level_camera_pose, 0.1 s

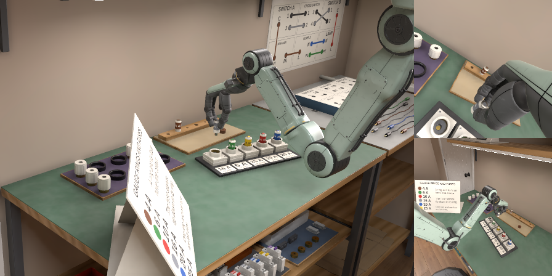R 81 603 1597, 0 100 1, -65 -1 76, 12, tips 19 40 149, 31 69 150, 8 72 150, -13 52 68. Base. Camera 723, 3 38 92, 100 -8 0
R520651649500600501435499576012t500500500i500500500m500500500r500500500 B500500500

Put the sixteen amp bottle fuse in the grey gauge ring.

R520652638500600500434500575000t501512496i499493498m500494498
